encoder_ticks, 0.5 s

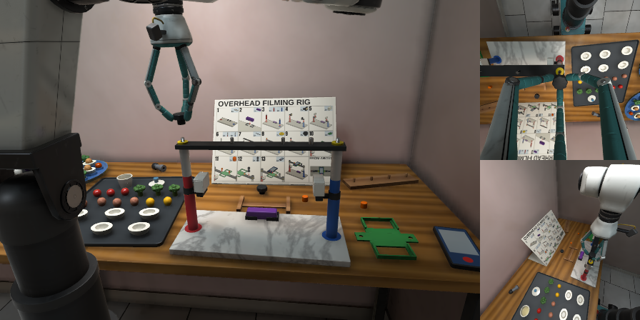R joints 85 51 -77 132 -87 99 -157, 309 -131 1109, 0 0 -100, 53 85 0, 28, tips 0 -20 199, 18 10 199, -18 10 199. Torso joints 475. Base. Camera -346 -366 1253, 92 15 -35, 14 -99 -5
3012,2623,1169,3554,1059,3171,267,28,0,-20,199,18,10,199,-18,10,199,475,0,0,2048

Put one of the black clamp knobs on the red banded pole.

2994,2624,1156,3568,1030,3161,276,13,0,-11,196,4,2,194,-4,2,194,475,0,0,2048
